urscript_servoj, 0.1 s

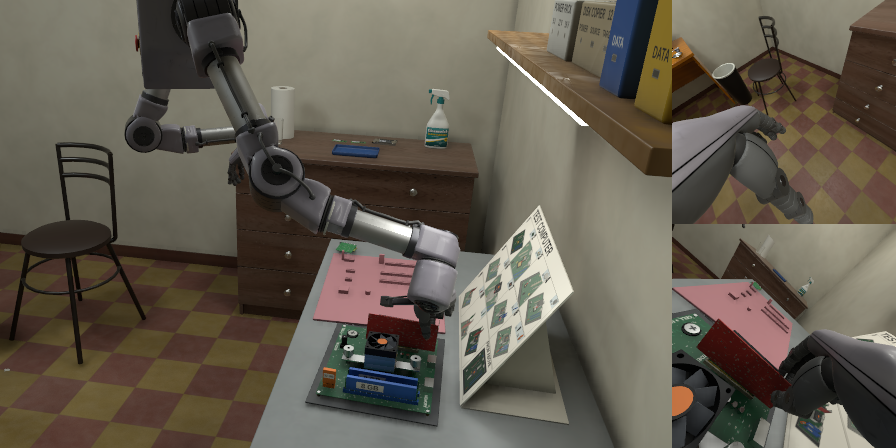R joints 13 41 54 93 -74 -103, 429 -487 76, 19 14 -97, 43 88 21, 15, tips 15 32 124, 22 62 125, 5 62 125, -11 40 65, -27 38 59. L joints -29 -2 123 -27 -100 139, 219 359 139, 39 3 -92, 69 -67 27, 96, tips 15 12 123, 26 -105 124, 5 -106 125, -16 -106 122, -40 -102 103. Torso joints 618. Base. Camera -68 -1407 713, 28 88 -38, 96 -29 4
servoj([0.2208, 0.7136, 0.9469, 1.6174, -1.2869, -1.8044]) # right
rq_move(215) # right
set_thumb([0.015, 0.032, 0.124]) # right
set_index([0.022, 0.062, 0.125]) # right
set_middle([0.005, 0.062, 0.125]) # right
set_ring([-0.011, 0.040, 0.065]) # right
set_little([-0.027, 0.038, 0.059]) # right
servoj([-0.5067, -0.0316, 2.1487, -0.4730, -1.7369, 2.4343]) # left
rq_move(0) # left
set_thumb([0.015, 0.012, 0.123]) # left
set_index([0.026, -0.105, 0.124]) # left
set_middle([0.005, -0.106, 0.125]) # left
set_ring([-0.016, -0.106, 0.122]) # left
set_little([-0.040, -0.102, 0.103]) # left
set_torso([0.618])
set_base([0.000, 0.000, 0.0000])

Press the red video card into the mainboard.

set_thumb([0.016, 0.032, 0.124]) # right
set_ring([-0.011, 0.040, 0.066]) # right
set_base([0.000, 0.000, 0.0001])
